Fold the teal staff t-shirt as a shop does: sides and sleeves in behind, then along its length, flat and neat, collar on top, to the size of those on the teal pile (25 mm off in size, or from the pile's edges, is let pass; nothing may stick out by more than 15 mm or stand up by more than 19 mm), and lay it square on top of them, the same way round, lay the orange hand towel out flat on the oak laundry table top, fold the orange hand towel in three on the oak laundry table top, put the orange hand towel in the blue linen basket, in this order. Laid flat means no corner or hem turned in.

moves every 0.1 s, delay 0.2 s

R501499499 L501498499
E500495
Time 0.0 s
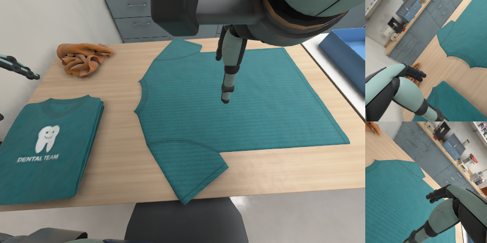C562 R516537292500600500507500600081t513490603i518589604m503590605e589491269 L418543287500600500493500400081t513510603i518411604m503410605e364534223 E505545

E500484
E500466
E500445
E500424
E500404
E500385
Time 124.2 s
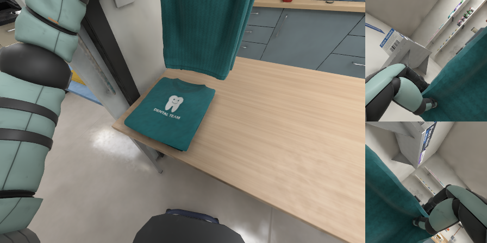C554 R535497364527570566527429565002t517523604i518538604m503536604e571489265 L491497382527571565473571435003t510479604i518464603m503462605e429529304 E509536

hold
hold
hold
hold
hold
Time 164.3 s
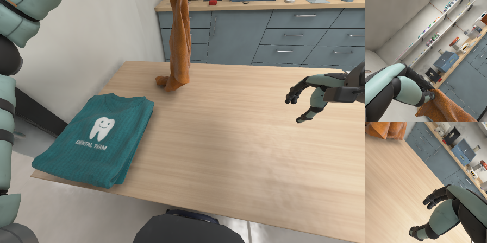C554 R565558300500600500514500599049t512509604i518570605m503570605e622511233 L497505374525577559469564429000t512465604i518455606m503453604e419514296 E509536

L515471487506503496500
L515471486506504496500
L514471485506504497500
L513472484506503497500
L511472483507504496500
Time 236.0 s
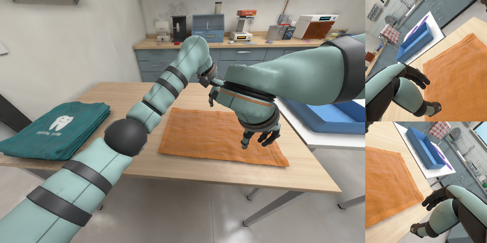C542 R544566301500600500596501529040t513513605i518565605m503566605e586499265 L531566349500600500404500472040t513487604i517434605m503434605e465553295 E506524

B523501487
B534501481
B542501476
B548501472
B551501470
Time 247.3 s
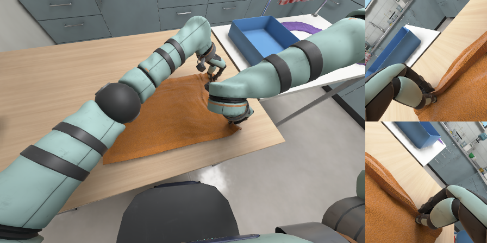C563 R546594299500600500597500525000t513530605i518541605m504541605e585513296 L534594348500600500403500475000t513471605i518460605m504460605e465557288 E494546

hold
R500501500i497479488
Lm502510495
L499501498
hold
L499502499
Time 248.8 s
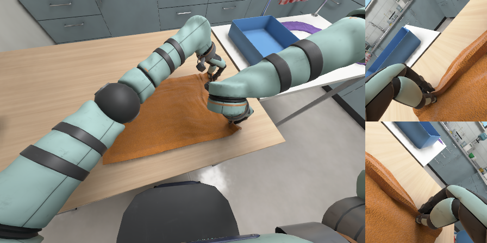C563 R546594299500600500597500525000t513530605i518542605m504542605e585513296 L533594348500600500403500475000t513471605i518460605m503461605e465557288 E494546

R492485497 L491485495
R490483496500500499500 L489483495500500499500
R489484496 L489484495
R488485497500500499500 L488485496500500499500
R487486496501500498500 L487485496500500498500
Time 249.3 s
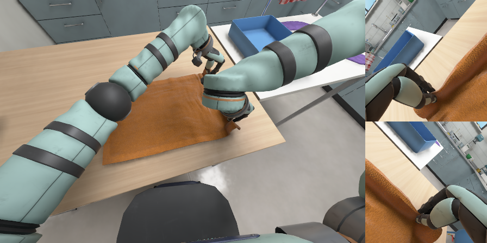C563 R542587298501600501597499525000t513530605i518542605m504542605e582509295 L529587347501600501403501475000t513471605i518460605m503461605e459558289 E494546

R486486496 L486486495
R486487496500500499500 L485487495500501499500
R486488495500500498500 L485487495500501499500
R485489495 L485488495500500498500
R484489495500500499500 L484490495
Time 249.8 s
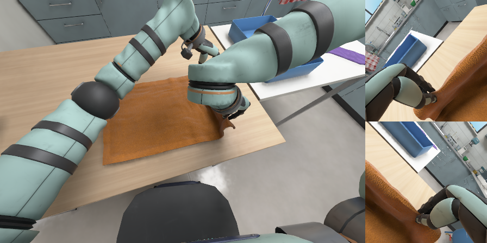C563 R535579296504600501597496525000t513530605i518542605m504542605e575504295 L522580345504600501403504475000t513471605i518460605m503461605e451559291 E494546

R483491495500500499500 L483491495500500499500
R483492495501500498500 L483492495500500498500
R483493495 L482493495500500498500
R482495495500500499500 L482494494501500498500
R482497495500500498500 L483496494
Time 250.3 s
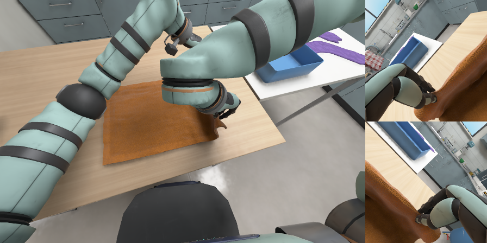C563 R527575293507600502597492524000t513530605i518542605m504542605e565501295 L514575342507600502403507475000t513471605i518460605m503460605e442561291 E494546

R482498494 L482498495500500499500
R482500494501500499500 L482500495500500498500
R483502495501499498500 L483502494
R483504495 L483504495500500499500
R484505495500500499500 L483505495500500498500
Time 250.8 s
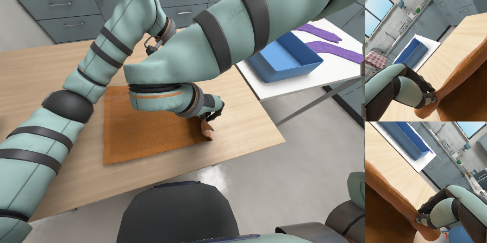C563 R517574291510599503596489524000t513530605i518542605m504542605e553501295 L504574340510599503404511475000t513471605i518460605m503460605e432565289 E494546

R485507495 L484507495
R485508495501500499500 L485508495500500499500
R486509496501500498500 L486509495500500499500
R487510496 L486510496500500499500
R487511495500500499500 L487511496500500499500
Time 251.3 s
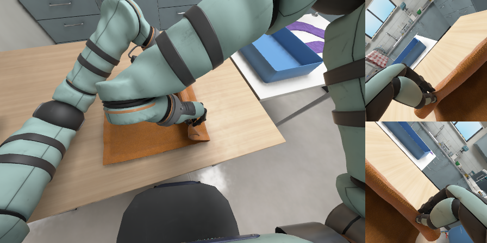C563 R508579289513599504596486525000t513530605i518542605m504542605e542504295 L495579337513599504404514475000t513471605i518460605m503460605e424571285 E494546

R488512496e484515502 L488511496501500499500
R489512496501500499500e487516502 L489511496501500499500
R489512496e485514500 L489512496500501499500
R490511497 L490511497
R493509497500500500500 L492509497500500499500
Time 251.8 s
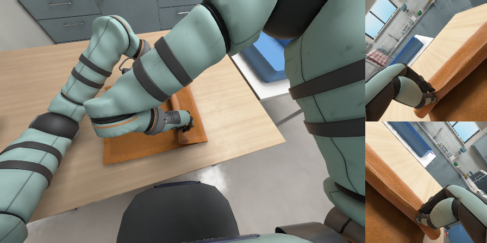C563 R501586287516599504596483524000t513530605i518542605m504542605e532511295 L488586336516599505404516475000t513471605i518459605m503460605e418577280 E494546

R496507498 L495506498
R497504498 L497504498
R499501499500500500500
L501500499
hold
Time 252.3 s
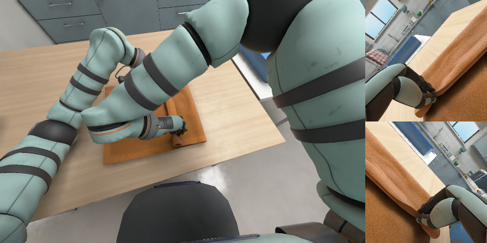C563 R497590286517599504595483524000t513530605i518542605m504542605e527515295 L484590335517598504405517476000t513471605i518460605m503460605e415581277 E494546

L501499499
hold
hold
R501499499
R502499499
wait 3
Le496496501
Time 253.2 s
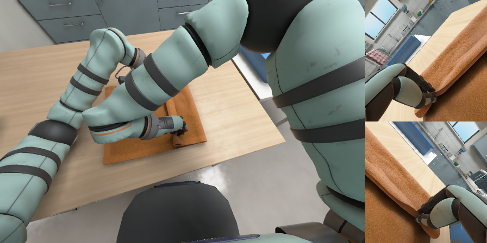C563 R498591286517599504595483524000t513530605i518542605m504542605e527516295 L484591335517598504405517476000t513471605i518460605m503460605e415581277 E494546

Le485483504
Le479472505
Le480468505
Le483466505
Le486466505
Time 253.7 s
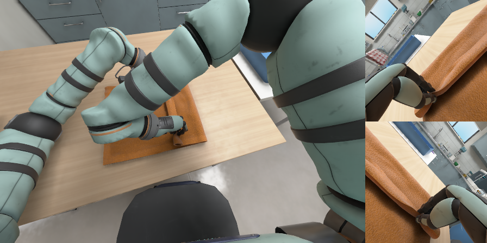C563 R498590286517598504595483524000t513530605i518542605m504542605e527515295 L484590335517599504405517476000t513471605i518460605m503460605e409574278 E494546

Le491470504
hold
hold
hold
hold
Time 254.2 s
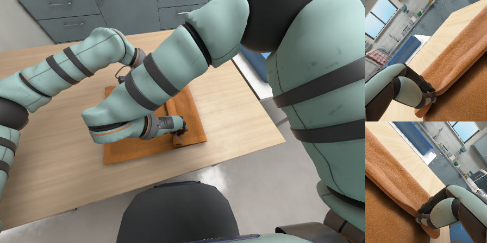C563 R498590286517598504595483524000t513530605i518542605m504542605e527515295 L484590335517598504405517476000t513471605i518460605m503460605e402558280 E494546

R500499498t503529486i498482491m500493496 Lt503471486i497517491m501507495
R499499497t501511495i499498498m499505499 Lt501488495i499501498m500494499
R498499498500500501500t500490500i500518501m499519501 L499499499500499501500t500509500i500482501m500480501
R497499498500499502500t500482500i500522500m499523501 L497499499500499502500t500517500i500476500m500479501
R495499497499499503500t501480500i500521499m500520500 L495498498499500503500t501519500i499477499m501482500
R492499497499500504500t500487500m500510500 L492498496499500504500t500512500i499486500m501488500
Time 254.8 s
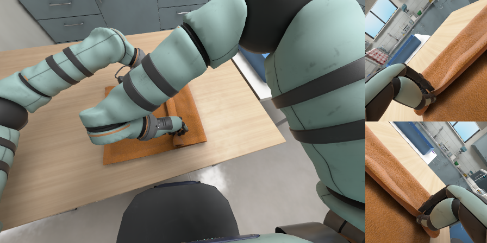C563 R497590286516599504596484525010t513528604i518550606m504552605e527516295 L484591335516599504405516475009t512472604i518452605m502450605e402558279 E494546

R491499496499500504500t500495500i500505500m500503500 L491498496499500504500t500504500i500495500m501494500
R491499496499500504500i500501500 L491498496499500504500
R491499497499500504500t500501500i500499500 L491499496499500504500i500501500
R491498497499500504500 L491499497499500504500i500501500
R491498497499500504500 L491498497499500504500
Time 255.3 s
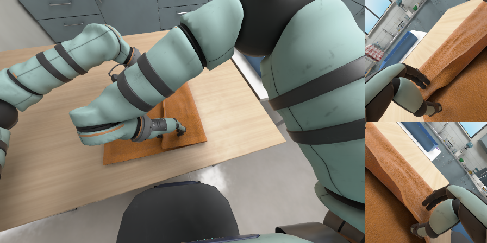C563 R492591284510599503596490525041t513512605i518566605m503566606e526517295 L479590334510599503404510475041t513487605i518434605m503434605e400555279 E494546

R491499497500500504500 L491498496499500504500
R490499496500500504500 L491498496499500504500
R490498496499500504500 L491498497499500504500
R491499497499500504500 L490499497499500504500
R492499497499500504500 L491499496499500503500
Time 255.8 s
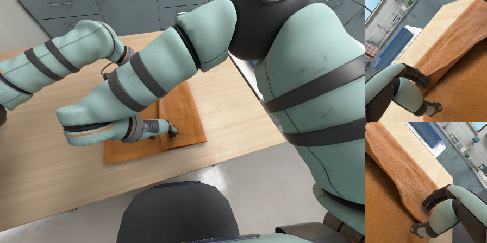C563 R485590282502600501597498525040t513513605i518565605m503566606e524518294 L473590332502600500403502474040t513487605i518434605m503434605e397552277 E494546

R491498497499500504500 L491498496499500503500
R492499497499500503500 L491498497500500504500
R496499497
R499498498500500501500
L501498499
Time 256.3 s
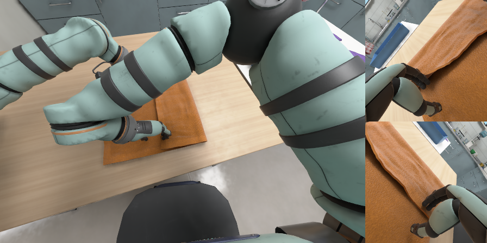C563 R480591281496600499597504525040t513513605i518565605m503566606e523520294 L467590331495600499403495474040t513487605i518434605m503434605e395550276 E494546

hold
hold
R501499499
L502499499
L503499500
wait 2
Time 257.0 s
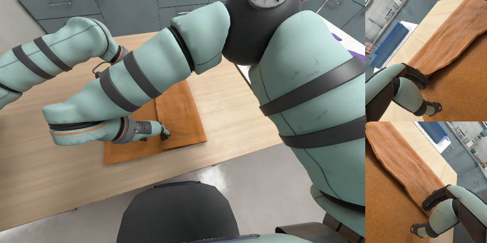C563 R480590281495600499597505525040t513513605i518565605m503566606e523520294 L467590331495600499403495474040t513487605i518434605m503434605e395550276 E494546

hold
R499497499500500501500 L496498497499501501500
R496496499500500503500 L492498496498501502500
R495495498499500504500 L491497496499500504500
R496493498499500504500 L491496497499500505500
R496491498499500504500 L491494497499500504500
